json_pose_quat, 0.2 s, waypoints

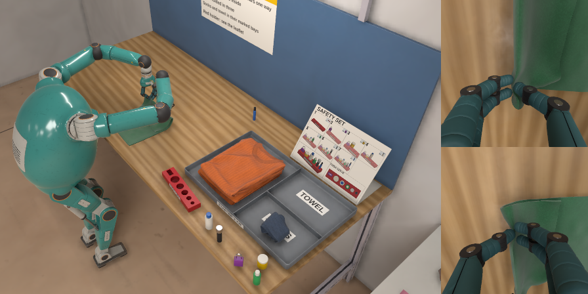R 536 -81 80, -1 2 -100, -100 0 1, 0, tips 0 -8 143, 12 8 144, -12 10 145. L 539 102 80, 0 1 -100, -100 0 0, 0, tips 0 7 143, 12 -10 146, -12 -10 146. Base. Camera -298 -1716 1488, 44 59 -68, 80 -60 -1
{"right": {"position": [0.536, -0.081, 0.080], "rotation": [0.005, -0.706, 0.708, 0.009], "gripper": 0.000, "thumb": [0.000, -0.008, 0.143], "index": [0.012, 0.008, 0.144], "middle": [-0.012, 0.010, 0.145]}, "left": {"position": [0.539, 0.102, 0.080], "rotation": [0.004, -0.708, 0.707, 0.001], "gripper": 0.000, "thumb": [0.000, 0.007, 0.143], "index": [0.012, -0.010, 0.146], "middle": [-0.012, -0.010, 0.146]}, "base": [0.000, 0.000, 0.000]}

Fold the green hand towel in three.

{"right": {"position": [0.532, -0.081, 0.096], "rotation": [0.015, -0.706, 0.708, 0.001], "thumb": [0.000, 0.008, 0.135], "index": [0.012, -0.004, 0.139], "middle": [-0.012, -0.004, 0.139]}, "left": {"position": [0.534, 0.102, 0.096], "rotation": [0.010, -0.707, 0.707, -0.012], "thumb": [0.000, -0.008, 0.135], "index": [0.012, 0.005, 0.139], "middle": [-0.012, 0.005, 0.139]}}
